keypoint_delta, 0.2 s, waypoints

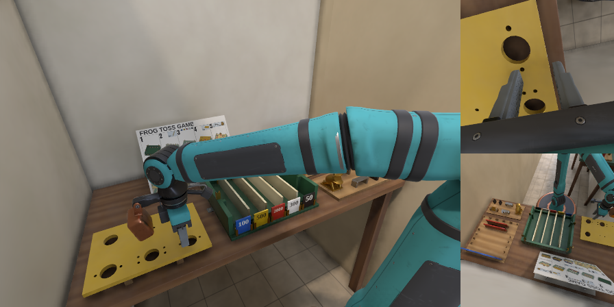R -159 458 439, 1 100 0, 41 0 -91, 38. Base. Camera 1354, -2 43 90, 100 6 0

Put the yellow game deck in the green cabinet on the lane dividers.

R447514474499501500499500500 B500500500
